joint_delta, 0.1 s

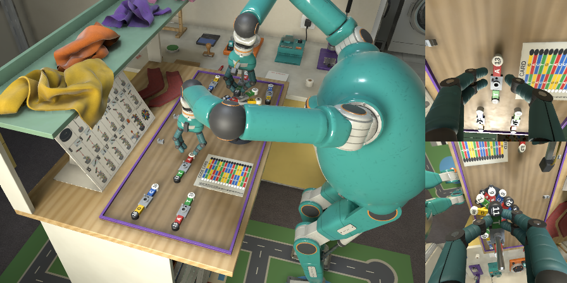R joints 148 39 -96 97 122 -83 85, 418 19 248, 7 -11 -99, 100 -5 8, 12, tips 0 -15 145, 12 15 146, -12 15 146. L joints 116 57 -98 94 -83 73 -125, 547 173 64, 6 8 -100, -100 8 -5, 29, tips 0 24 146, 12 -22 147, -12 -23 147. Torso joints 418. Base. Camera 185 1049 930, 23 -72 -66, -95 -30 0

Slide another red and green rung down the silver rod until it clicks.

R476493488524473532520488t500521490i500482492m500482492 L500500500500500500500499t500501500i500499500m500500500 B500500500
